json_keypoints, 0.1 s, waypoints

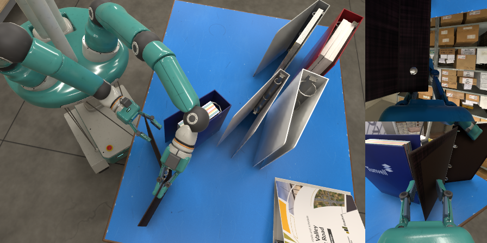R 566 109 1023, 91 33 -26, 34 -94 0, 47. L 757 21 1092, 39 -77 -50, 89 45 0, 2. Camera 854 -3 1794, -31 26 -91, 56 83 5
{"right": {"points": [456.7, 70.1, 1054.0, 554.3, 140.9, 1022.9, 577.0, 77.9, 1022.9]}, "left": {"points": [710.9, 113.9, 1152.1, 767.2, 26.0, 1091.9, 747.3, 16.1, 1091.9]}}

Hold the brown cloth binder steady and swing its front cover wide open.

{"right": {"points": [457.7, 71.8, 1054.1, 554.7, 143.7, 1023.1, 578.0, 80.9, 1023.0]}, "left": {"points": [711.2, 113.8, 1152.2, 766.9, 25.7, 1091.8, 748.4, 16.5, 1091.8]}}
